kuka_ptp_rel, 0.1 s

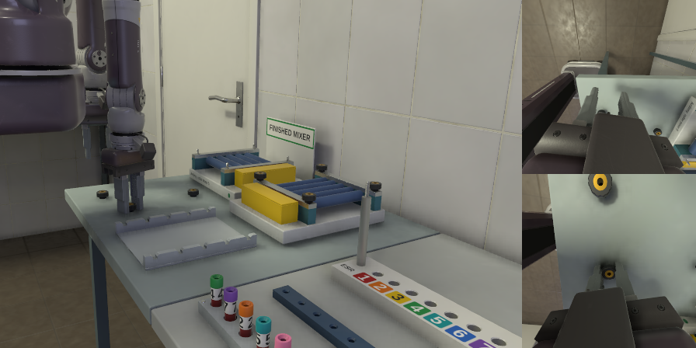R joints -53 62 7 111 -1 -1 -55, 260 81 14, 0 0 -100, 94 34 0, 25. L joints 30 10 63 107 -20 -1 70, 252 301 82, 0 -1 -100, 99 -17 0, 39. Torso joints 836. Base. Camera -9 -871 339, 51 82 -25, 85 -52 3

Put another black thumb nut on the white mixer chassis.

R: PTP_REL {A1 0.02, A2 -1.85, A3 -0.09, A4 1.37, A5 -0.06, A6 0.53, A7 0.04}
R: GRIP(0.0)
L: PTP_REL {A1 -1.78, A2 -2.02, A3 2.63, A4 -0.57, A5 1.23, A6 -0.06, A7 0.55}
